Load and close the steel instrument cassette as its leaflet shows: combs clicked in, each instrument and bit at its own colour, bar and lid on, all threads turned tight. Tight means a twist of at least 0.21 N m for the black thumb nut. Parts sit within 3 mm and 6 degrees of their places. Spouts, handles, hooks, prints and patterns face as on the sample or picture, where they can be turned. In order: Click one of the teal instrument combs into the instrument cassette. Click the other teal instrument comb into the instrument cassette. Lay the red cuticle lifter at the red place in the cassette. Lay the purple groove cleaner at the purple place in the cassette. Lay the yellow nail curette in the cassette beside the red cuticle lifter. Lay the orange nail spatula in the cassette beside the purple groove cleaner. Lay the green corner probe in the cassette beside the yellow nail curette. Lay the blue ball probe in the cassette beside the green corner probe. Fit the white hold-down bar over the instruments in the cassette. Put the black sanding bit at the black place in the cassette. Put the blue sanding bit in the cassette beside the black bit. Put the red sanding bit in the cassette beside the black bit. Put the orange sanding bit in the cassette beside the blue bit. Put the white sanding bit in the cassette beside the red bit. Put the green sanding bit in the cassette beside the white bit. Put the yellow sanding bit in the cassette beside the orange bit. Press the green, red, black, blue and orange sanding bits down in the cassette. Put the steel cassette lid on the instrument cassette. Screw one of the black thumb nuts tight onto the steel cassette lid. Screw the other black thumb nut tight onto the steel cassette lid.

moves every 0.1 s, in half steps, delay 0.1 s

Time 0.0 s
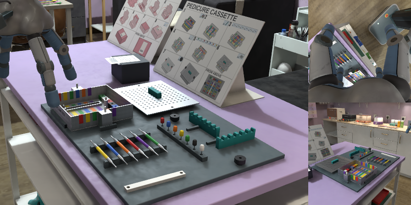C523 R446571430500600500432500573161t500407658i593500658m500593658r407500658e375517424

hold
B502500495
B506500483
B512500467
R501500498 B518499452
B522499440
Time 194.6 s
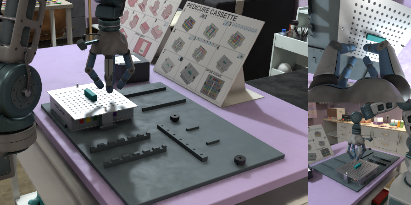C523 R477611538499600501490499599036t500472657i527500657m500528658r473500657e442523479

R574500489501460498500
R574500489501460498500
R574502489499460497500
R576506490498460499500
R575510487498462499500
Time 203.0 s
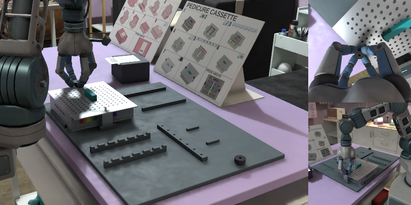C523 R445618563500600500422500438021t500480656i519500656m500519656r480500656e435526497

hold
R500502500500544500500
R500502500500588500500e498504499
R500502500500606500500
R500502500500608500500
R500502500500610500500
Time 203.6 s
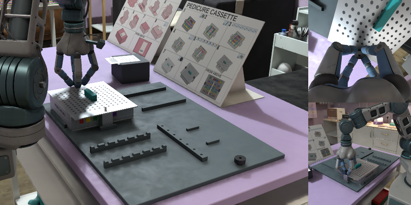C523 R445618563500600501400500492021t500480656i519500656m500519656r480500656e435526497

R501502498500610500500e497508498
R501502498499610502500
R501502498499610502500
R501502498499610502500
R499502497500610500500
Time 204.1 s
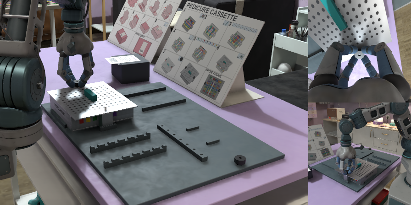C523 R445618563500600500439500579021t500480656i519500656m500519656r480500656e435527497

R499502497500608500500
R499502497498608499500e496510502
R499502497499608502500
R499502497499610502500
R499502497500608500500
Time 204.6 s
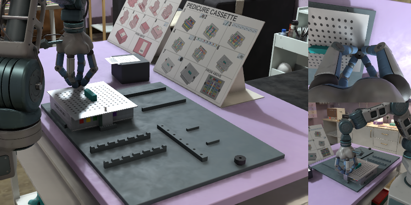C523 R445618563500600500532500595021t500480656i519500656m500519656r480500656e435528496

R499502497500608500500
R499502497500608500500
R499502497499610502500
R498500499499610502500e498508499
R498500499500608500500
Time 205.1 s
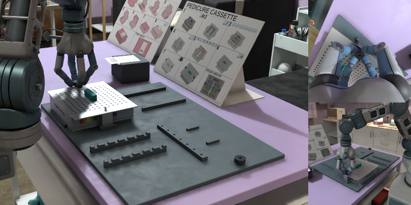C523 R445619563500600500597500525021t500480656i519500656m500519656r480500656e434528496

R498502499500608500500
R498502499500608500500
R498500499500608500500
R498500499500608500500
R498500499500608500500e496508495
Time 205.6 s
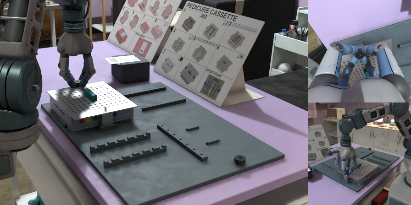C523 R445619563500600500574500433021t500480656i520500656m500519656r480500656e434529496

R500500500500602500500t500505498i487500494m500488494r513500494
R500500500500574500500t500502499i496500498m500496498r504500498
R500502500500542500500t500499500i501500500m500501500r499500500
R500500500500526500500t500497500i503500500m500503500r497500500
R500500500500522500500t500496500i504500500m500504500r496500500
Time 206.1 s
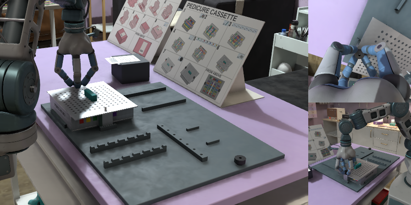C523 R445619563500600500516500401024t500478656i521500657m500521656r479500657e434530496

R500502500500522500500
R500500500500522500500i504500500m500503500r497500500
R503498499500522500500t500498501m500503501r497500501e490526494
R503498499500520500500t500498501i503500501m500503501r497500501e471564487
R499500497500522500500t500498501m500503501e457586486
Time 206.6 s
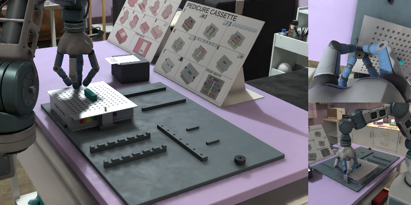C523 R445619563500600499496499400033t500474657i526500657m500525657r474500657e431536495

R497502498501518498500e459572494
Ri501500500r499500500
Rt500499500
hold
hold
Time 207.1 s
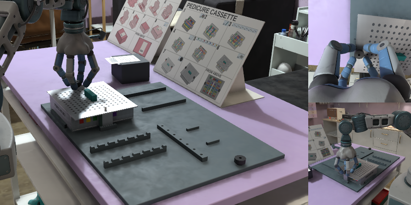C523 R445619563501600500486500401037t500472657i528500657m500528657r472500657e426545494

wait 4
R499500502
hold
hold
hold
R499498502499454502500e513482501
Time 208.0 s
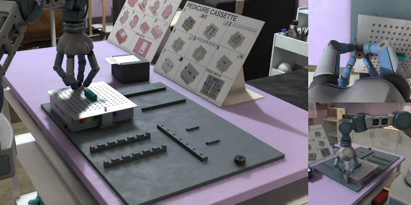C523 R445619563501600500486500401037t500472657i528500657m500528657r472500657e426545494

R501498503499408502500e526458504
R502498501499388502500e528446503
R500498500500388500500e523450504
R498498499500386500500
R500500500500386500500
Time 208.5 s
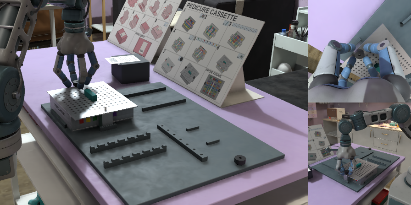C523 R445618563500600500572500431037t500472657i528500657m500528657r472500657e432534495

R500500500500386500500
R500500500500386500500
R500498500500386500500
R500498500500386500500
R500498500499386502500e502502501
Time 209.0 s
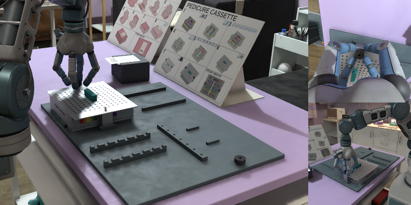C523 R445618563500600500598500517037t500472657i528500657m500528657r472500657e433532495

R500498500500386500500
R501500498500386500500
R500500500500386500500
R499500502500386500500
R500500500500386500500
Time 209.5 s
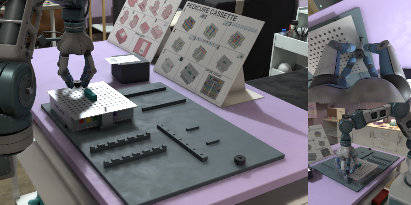C523 R445618563500600500534500594037t500472657i528500657m500528657r472500657e433531496

R500498500500386500500e500500500
R500498500500388500500
R498500499500388500500
R500500500501386498500
R500500500501386498500
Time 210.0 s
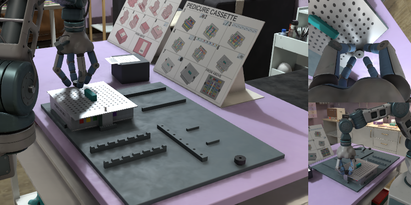C523 R445618563499600500437500578037t500472657i528500657m500528657r472500657e434530496

R500498500500386500500e500502500
R500498500500386500500
R500500500500386500500
R500500500501386498500
R500498500501386498500t500504500i495500500m500495500r505500500
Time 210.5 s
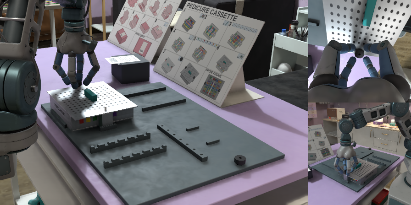C523 R445618563499600500401499484037t500472657i528500657m500528657r472500657e434529496

R498498499500386500500
R500498500500394500500t500504500i495500500m500495500e500502500
R500500500500432500500t500504500i495500500m500495500r505500500
R501500498500474500500t500504500i495500500m500495500r505500500
Rt500504500i498500500m500495500r505500500
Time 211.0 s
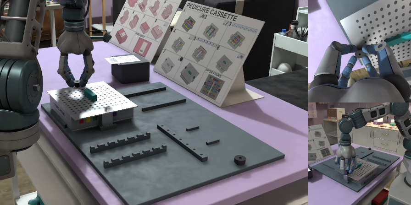C523 R445617563500600500445500417024t500478657i522500658m500521658r479500658e434529496

Rt500501500m500499500r501500500
Rt500503498i493500497m500494497r505500497
R500502500500526500500t500504498i490500496m500491496r508500496
R500500500500570500500t500504498i491500496
R499500502500602500500m500492496
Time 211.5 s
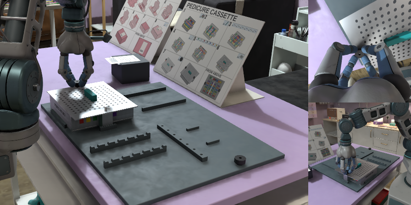C523 R445618563499600500427500431022t500479657i521500658m500520658r480500657e434528496

R499500502500612500500
R500500500500614500500e497508501
R500500500498614499500
R500500500498614499500
R502500501500614500500
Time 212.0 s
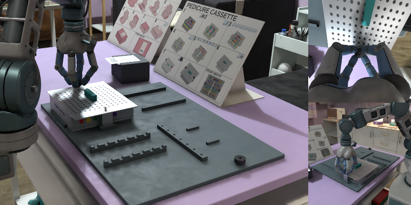C523 R445618563500600500407500537022t500479657i521500658m500520657r480500657e434529496

R500500500500614500500
R500500500500614500500e497508498
R500500500500614500500
R500500500500614500500
R500500500500614500500
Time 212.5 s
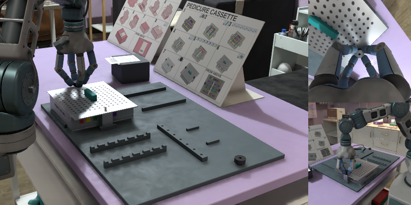C523 R445618563500600500485500599022t500479657i520500658m500520657r480500657e433530496

R500500500500614500500e496508495
R500500500500614500500
R498500499500614500500
R498500499500614500500
R498500499502614501500
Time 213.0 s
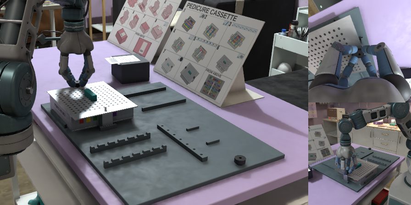C523 R445618563500600499571500570022t500479657i520500657m500520657r480500657e433532496

R500500500502614501500e498508496
R500500500500614500500
R497500501500614500500
R499500502500614500500
R499500502500614500500e497510498
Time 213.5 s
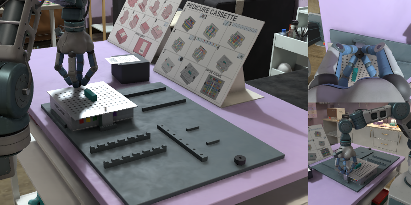C523 R445618563500600499597500474022t500479657i520500657m500520657r480500657e432533495

R499500502500614500500
R499500502500614500500
R499500502500614500500
R499500502501596498500t500502499i496500498m500496498r504500498
R499500502501562498500t500499500i501500500m500499500r499500500
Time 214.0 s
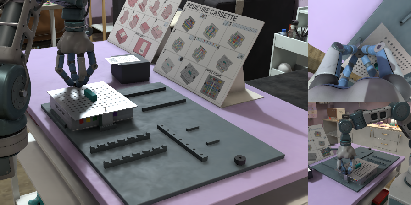C523 R445618563500600499531500405022t500479657i521500658m500520657r480500657e432534495

R500500500500538500500t500498500i502500500m500502500r498500500
R500500500500530500500t500496500i504500500m500504500r496500500e497508498
R500500500500528500500
R500500500500526500500t500499500i502500500
R502500501500528500500t500499500i502500500m500502500r498500500e491516495
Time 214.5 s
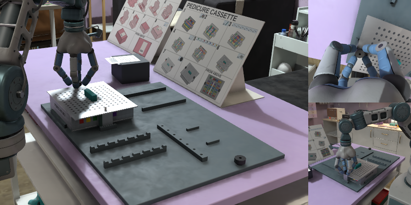C523 R444618563500600500501500400030t500475657i525500658m500524657r476500657e431535495

R503498499501528498500e473550495
R500500496501522498500e462570493
hold
R500502500
hold
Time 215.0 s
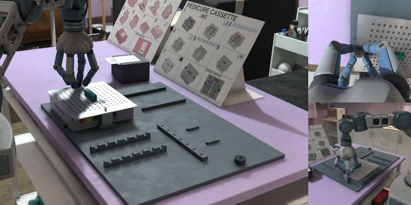C523 R445618563501600500486500401032t500474657i526500658m500526658r474500657e426545494

R498500499500500500500
R499500502500496500500
R501500503499460502500e512486503
R501500503499416502500e524460503
R501498503500392500500e526446504
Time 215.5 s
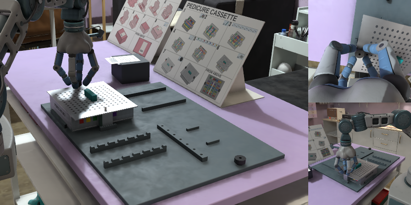C523 R445618563500600500516500401032t500474657i526500658m500526658r474500657e428541494

R500500500500386500500e525448505
R498500499500386500500
R500500500500386500500
R500498500500386500500
R501498498500386500500
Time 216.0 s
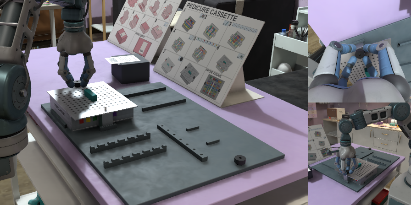C523 R445618563500600500593500464032t500474657i526500658m500526658r474500657e432533495

R500500500500386500500
R500500500500386500500
R500500500500386500500e501500503
R500500500500386500500
R498500499500386500500
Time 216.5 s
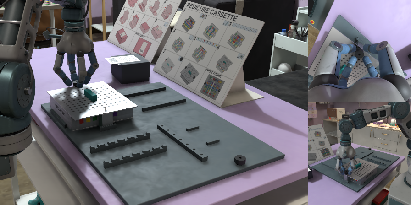C523 R445618563500600500578500562032t500474657i526500658m500526658r474500657e433532495

R500500500498386499500
R502500501498386499500e501500503
R500500500500386500500
R500500500500386500500
R500500500500386500500
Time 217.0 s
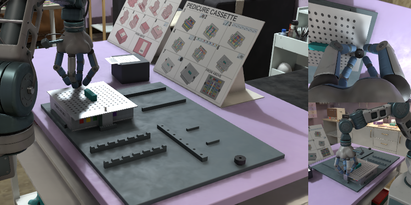C523 R445618563500600500485500599032t500474657i526500658m500526658r474500657e433531495

R500500500500386500500
R500498500500386500500e500500500
R500498500500386500500
R498500499500386500500
R500502500500386500500
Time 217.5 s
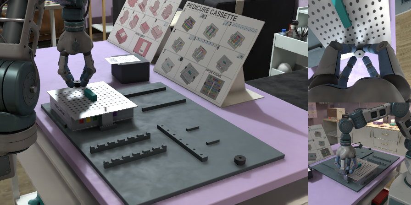C523 R445618563500600500407500537032t500474657i526500658m500526658r474500657e434530496

R500500500501386498500
R500498500501386498500e497502501
R500500500500388500500t500503501i495500500m500495500r504500500
R500500500500388500500t500504501r505500500
R500500500500390500500t500504500i494500500m500495500
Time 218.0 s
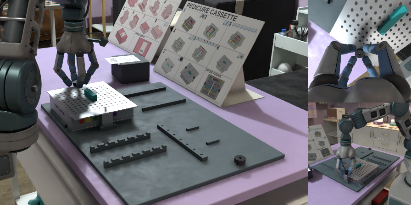C523 R445618563500600500421500439027t500477658i523500658m500523658r477500657e434529496

R500500500500428500500t500506500i499500500m500499500r505500500
R500500500500472500500t500506499r505500500
Rt500502499i495500498m500495498r503500499
Rt500503498i490500496m500490496r506500497
R500500500500500500500i491500497m500491497r505500497
R500500500t500503498i494500497m500494497
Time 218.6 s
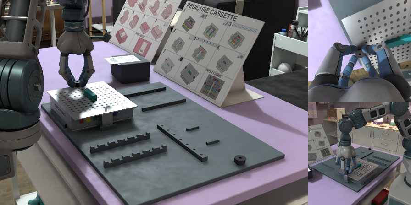C523 R445618563500600500444500417022t500479657i521500657m500521657r480500657e435528496

hold
Rm500494497
hold
R499498497
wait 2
R501498498500546500500t500504498i493501497m500493497r506501497
R501498498500592500500i492501497m500492497r507501496
R498498499500612500500i492501497e497506498
R498498499500614500500i492501497
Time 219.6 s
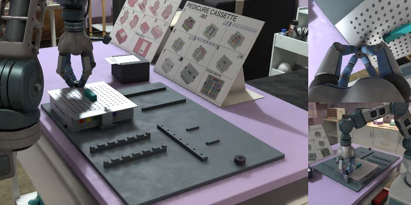C523 R445618563500600500415500447022t500480657i521500657m500521657r480500657e434529496

R498498499500614500500i492501497r507501497
R500500500500614500500
R500498500500614500500e497506498
R500498500500614500500
R500498500500614500500
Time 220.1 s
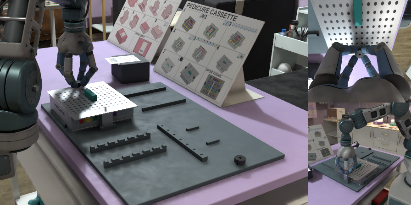C523 R445618563500600500411500547022t500480657i520500658m500521657r480500657e434530495

R500498500500614500500
R500498500500614500500e497508501
R500498500500614500500
R500498500500616500500
R500500500500614500500
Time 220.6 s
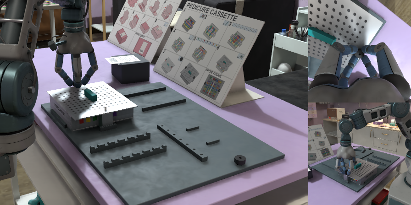C523 R445618563501600500496500600022t500480657i520500658m500521658r480500657e433531496

R500498500500614500500e496508495
R500498500502614501500
R500500500502614501500
R500500500500614500500
R500498500500614500500
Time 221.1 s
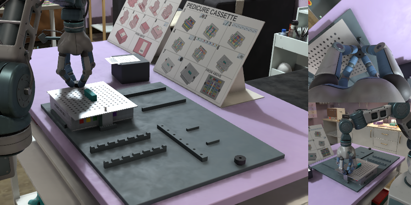C523 R445618563500600500589500545022t500480657i520500658m500521658r480500657e433532495

R500498500500614500500e497508498
R500498500500614500500
R500498500500614500500
R500500500500614500500
R501498498500614500500e496508495
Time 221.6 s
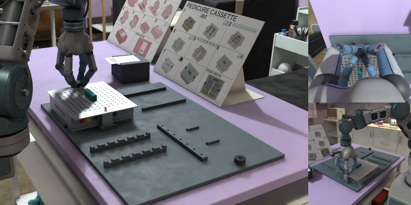C523 R445618563500600499589500455022t500480657i520500658m500521658r480500657e432533495

R501498498500616500500
R500500500500610500500t500503499i494501497m500494497r506501497
R500500500500580500500t500501500i498500499m500498499r502500499
R500498500500548500500t500499500i501500500m500501500r499500500
R501498498500530500500t500497500i503500500m500503500r497500500
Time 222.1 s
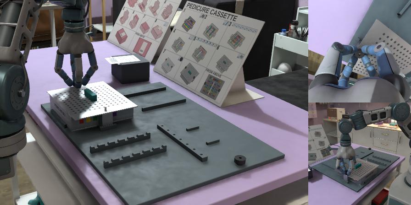C523 R445618563500600500522500402023t500479657i521500658m500521658r479500657e432535495

R501500498500526500500t500496500i504500500m500504500r496500500
R498500499500526500500
R497500501500528500500t500499500i503500500m500503500e493512496
R500500500500528500500t500499500e484532492
R502500497501526498500r499500500e465566496
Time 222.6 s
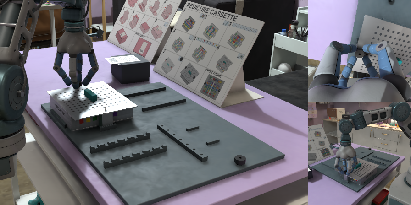C523 R445618563500600500496500400032t500475657i525500658m500526658r475500657e430538494

R501500498501518498500e465562493
hold
hold
hold
hold
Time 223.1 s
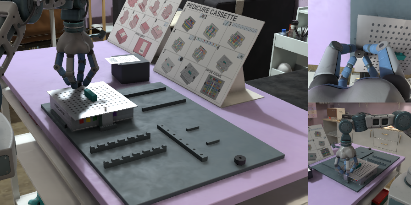C523 R445618563500600500485500401033t500474657i526500658m500526658r474500657e426545494

hold
hold
hold
R499500502
hold
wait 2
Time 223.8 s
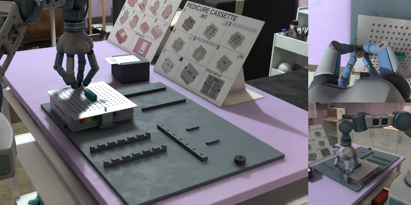C523 R445618563500600500486500401033t500474657i526500658m500526658r474500657e426545494

R499500502499454502500e515478502
R499500502499408502500e526456504
R502500501500388500500e526446504
R500500500500386500500e523450504
R500498500500386500500
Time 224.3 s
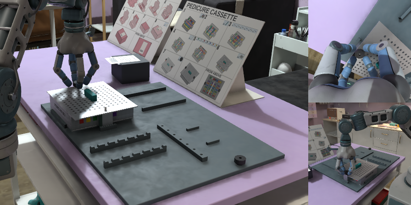C523 R445618563500600500556500417033t500474657i526500658m500526658r474500657e431536495

R502500501500386500500
R500500500500386500500
R500500500500386500500
R500500500500386500500
R500500500500386500500e502498501
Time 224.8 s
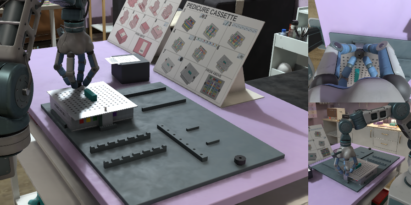C523 R445618563500600500600500507033t500474657i526500658m500526658r474500657e433532495

R500500500500386500500
R500498500500386500500
R500498500500386500500
R500500500500386500500e502496501
R500502500498386499500
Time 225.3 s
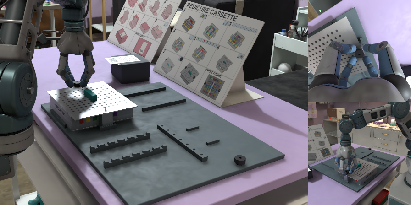C523 R445618563500600500544500590033t500474657i526500658m500526658r474500657e433531495

R500500500498386499500
R500500500500386500500e500500500
R500500500500386500500
R499498497500386500500
R499500502500386500500
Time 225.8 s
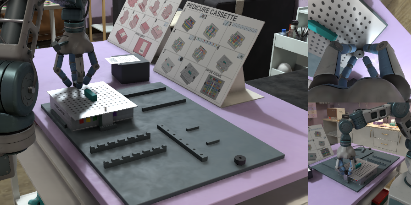C523 R445618563500600500445500583033t500474657i526500658m500526658r474500657e434530496

R500500500500388500500
R498500499500386500500e500498500
R500498500500386500500
R500500500500386500500
R502500501500386500500
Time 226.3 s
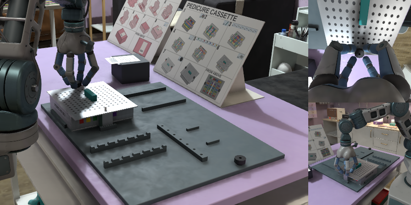C523 R445618563500600500400500495033t500474657i526500658m500526658r474500657e434529496

R500500500500386500500t500505500i494500500m500495500r504500500e499498497
R500500500501386498500
R498500499501394498500t500505500i494500500m500495500r504500500
R500500500500432500500t500499500i499500499m500494500r504500500
Rt500499500i500500499m500499500r504500500
